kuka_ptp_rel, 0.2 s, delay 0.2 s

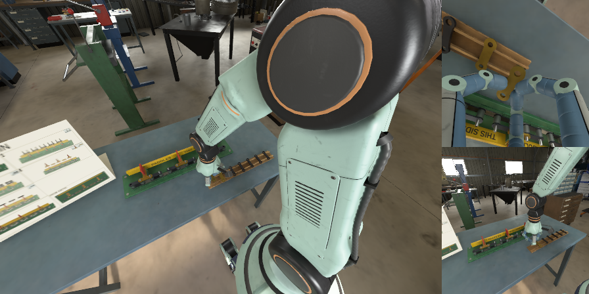R joints -13 9 132 -3 30 -74, 319 80 61, 1 1 -100, 1 100 1, 9, tips 0 -20 134, 7 5 132, -6 6 131. Torso joints 261. Base. Head -28 52. Camera 39 175 643, 54 -29 -79, -47 -88 0

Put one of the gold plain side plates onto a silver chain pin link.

PTP_REL {A1 -0.24, A2 0.00, A3 -0.02, A4 -0.40, A5 -0.15, A6 0.08}
GRIP(0.0)
